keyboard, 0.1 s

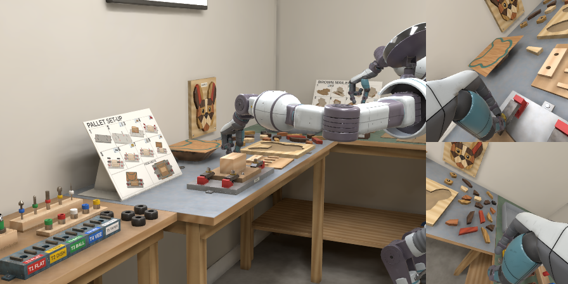R 739 332 2927, 0 100 0, -75 1 66, 14, tips 22 34 153, 23 82 155, 8 55 93. L 75 482 2298, -1 100 0, 63 1 -77, 0, tips 25 -45 152, 24 -72 155, 9 -56 79. Base. Camera 555, 0 18 98, 100 1 0

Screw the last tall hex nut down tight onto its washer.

-
